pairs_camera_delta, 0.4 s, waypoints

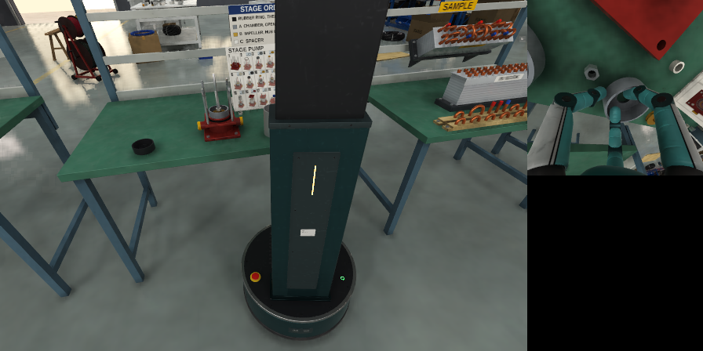R 328 -320 1238, -4 59 81, -25 -79 56, 30, tips 0 -24 153, 20 12 153, -20 11 153. Base. Camera 1328, -3 -79 -62

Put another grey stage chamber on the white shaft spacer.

position x=+0 y=+2 z=+0 rotation rx=+0.0 ry=+0.4 rz=+0.3 grip=-12 thumb thumb_x=+0 thumb_y=+0 thumb_z=+0 index index_x=-8 index_y=-5 index_z=+0 middle middle_x=+8 middle_y=-5 middle_z=+0 | base forward=+0 left=+0 turn_left=+0.0
